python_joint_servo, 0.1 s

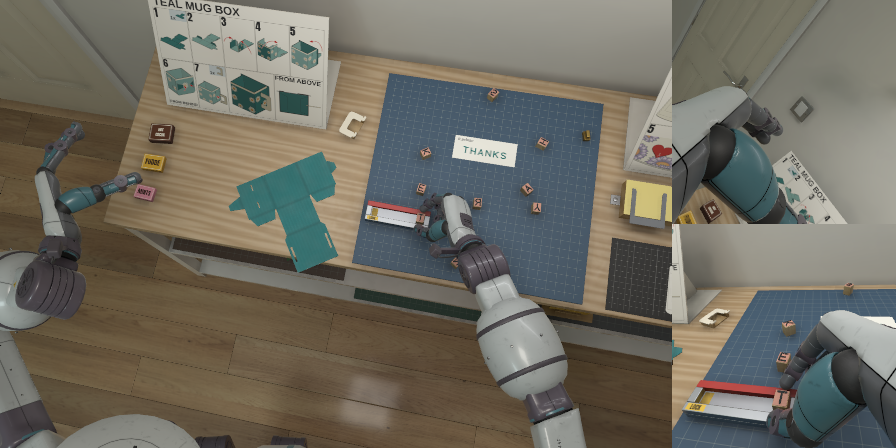R joints -19 88 48 111 86 -34 50, 702 -469 45, 17 55 -81, 95 -30 0, 16, tips 22 33 153, 23 83 155, 9 56 80. L joints 111 39 -36 133 29 -104 129, 712 116 459, 75 -59 -30, -63 -78 -5, 119, tips 21 13 152, 30 -130 154, 6 -130 154. Torso joints 272. Base. Camera 303 -375 1483, 26 7 -96, 0 -100 -8
right.servo_j([-0.334, 1.539, 0.842, 1.945, 1.501, -0.596, 0.880])
right.gripper.move(0.016)
right.move_thumb(0.022, 0.033, 0.153)
right.move_index(0.023, 0.083, 0.155)
right.move_middle(0.009, 0.056, 0.080)
left.servo_j([1.945, 0.672, -0.635, 2.328, 0.501, -1.809, 2.251])
left.gripper.move(0.119)
left.move_thumb(0.021, 0.013, 0.152)
left.move_index(0.030, -0.130, 0.154)
left.move_middle(0.006, -0.130, 0.154)
torso.move(0.272)
base.move(0.000, 0.000, 0.000)

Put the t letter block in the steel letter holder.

right.gripper.move(0.019)
right.move_thumb(0.022, 0.030, 0.153)
right.move_index(0.022, 0.086, 0.154)
right.move_middle(0.009, 0.052, 0.087)
